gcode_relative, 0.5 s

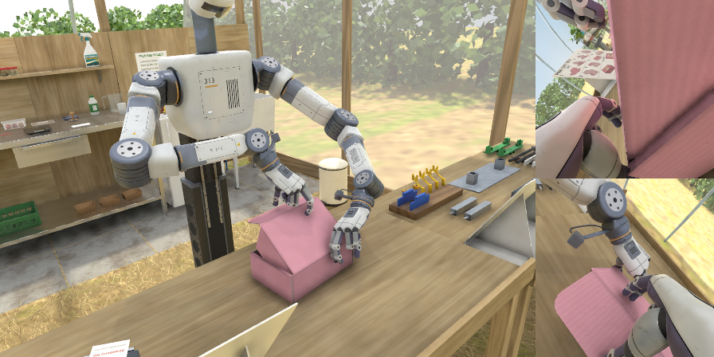R 471 0 186, -14 7 -99, 88 46 -9, 88, tips 15 -5 125, 24 98 124, 7 98 125, -10 40 66, -22 39 59. L 629 68 62, 32 -22 -92, -6 97 -25, 67, tips 15 -5 124, 24 -88 125, 6 -88 125, -10 -40 66, -21 -39 60. Base. Camera 1262 -624 669, -77 53 -36, 59 81 -7

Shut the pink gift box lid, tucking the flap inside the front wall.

T1 G91 G1 X6.0 Y0.4 Z-18.8 A1.0 B-14.9 C1.1 S87.4
T1 M100 (index) -0.1 -1.3 1.3
T2 G91 G1 X-1.8 Y0.2 Z-0.1 A0.0 B0.0 C0.5 S68.0
T2 M100 (index) -0.9 0.2 0.1
